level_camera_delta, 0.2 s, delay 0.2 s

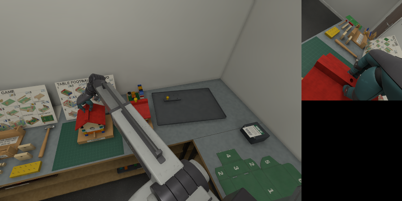R -401 681 570, -1 100 -1, -97 -1 -23, 15, tips 15 32 122, 24 62 123, 7 62 122, -8 29 64, -17 31 56. Base. Head -36 46. Camera 912, 0 72 69, 100 0 0

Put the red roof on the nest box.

R499509499501500499485t503517494i499492498m499493497r500500499l501500501 B500500500 E501500
